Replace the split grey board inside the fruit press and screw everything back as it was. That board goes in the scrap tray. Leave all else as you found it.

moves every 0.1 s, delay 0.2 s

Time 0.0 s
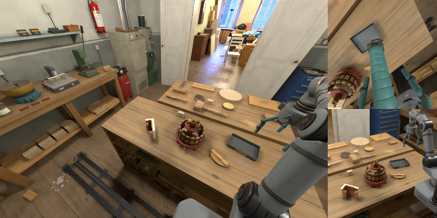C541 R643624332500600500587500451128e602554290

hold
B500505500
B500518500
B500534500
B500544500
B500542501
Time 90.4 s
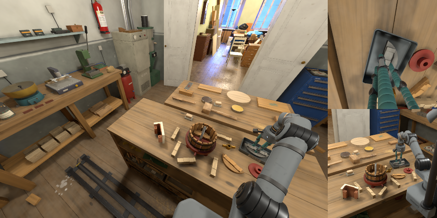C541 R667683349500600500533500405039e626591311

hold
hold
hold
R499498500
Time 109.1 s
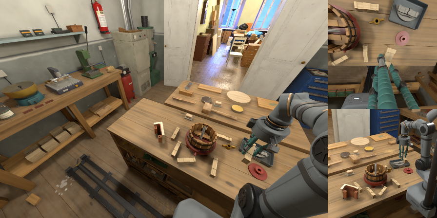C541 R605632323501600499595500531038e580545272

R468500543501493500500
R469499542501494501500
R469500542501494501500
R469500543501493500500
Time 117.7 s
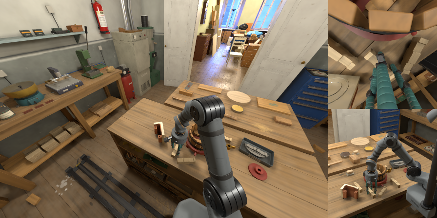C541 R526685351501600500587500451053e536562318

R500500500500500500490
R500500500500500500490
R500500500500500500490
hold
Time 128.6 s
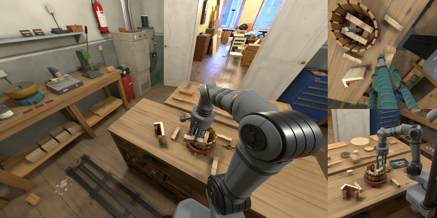C541 R549632343500600499567500426038e555546288

R534500534501510499500
R527500528501509500500
R516500516501506500500
hold
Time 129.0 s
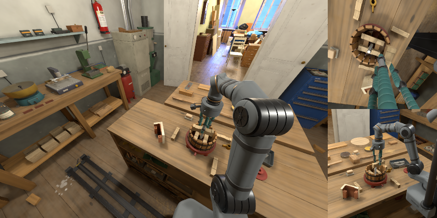C541 R564632358500600499555500417038e561551301

hold
hold
hold
hold
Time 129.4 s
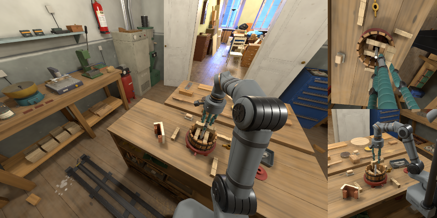C541 R567632361500600500552500415038e561551302

R500511501
R500524501
R500536501
R501541501
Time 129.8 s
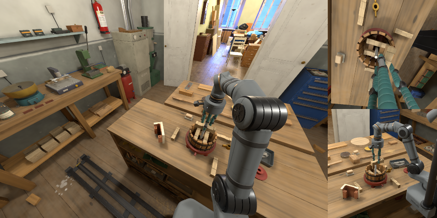C541 R567635361500600500552500415038e561552304

R501542500
R500538500
R500529500
R500520500
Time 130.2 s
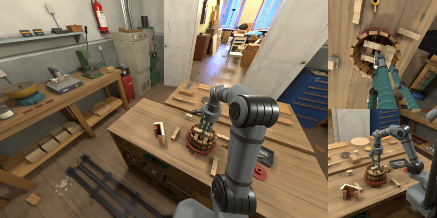C541 R567653361500600499552500415038e562554309

R500514499
R500512499
R500507500
hold
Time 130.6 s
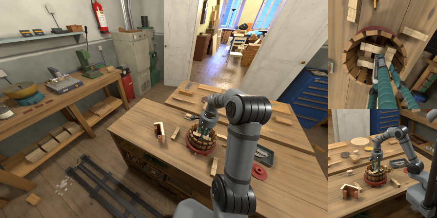C541 R567661361500600500552500415038e562556312

hold
R501502501500500500518
hold
hold
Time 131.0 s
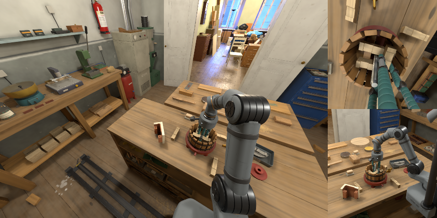C541 R567662361500600500552500415039e562556312

hold
hold
hold
R500492500
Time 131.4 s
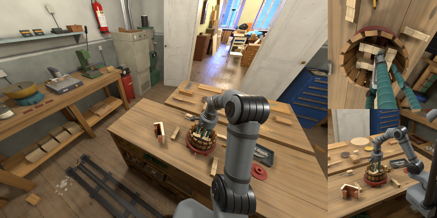C541 R567662361500600500552500415056e562556312

R500479500
R499464500501499499500
R499454499
R501449500500495500500
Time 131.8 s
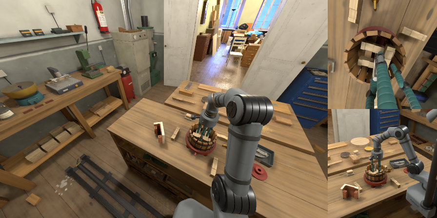C541 R567654361500600501552500415056e561554308

R505449501499490500500
R517460504499486500500
R533478508499485500500
R547493512499484500500
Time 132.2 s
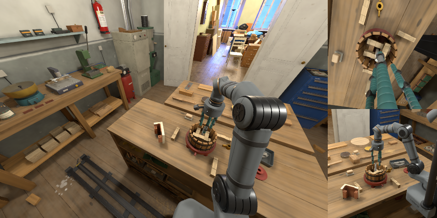C541 R570634362501600501563500422056e563551303

R552500514499484500500
R552501514500485500500
R551500513500485500500
R551503513500485500500
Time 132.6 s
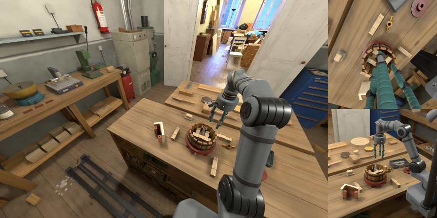C541 R590632367500600500579500439056e575557310

R551508514500485499500
R545519512501485499500
R534532509501485500500
R521542506501485500500
